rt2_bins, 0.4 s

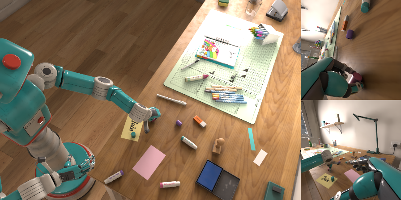R 381 -46 203, -23 84 -49, 92 35 16, 63, tips 10 -8 81, 14 69 82, 3 70 83, -8 70 80, -19 69 68. L 475 286 14, -17 13 -98, -61 -79 0, 9, tips 10 -16 83, 10 -42 84, 4 -29 49, -6 -26 43, -14 -26 39. Camera 680 -190 948, -24 50 -83, 88 47 3

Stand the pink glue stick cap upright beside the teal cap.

0 128 128 128 128 128 128 0 128 128 128 128 128 128 128 128 128 128 128 128 128 128 128 129 127 148 128 128 128 255 129 127 127 128 128 127 128 128 127 128 128 127 127 127 127
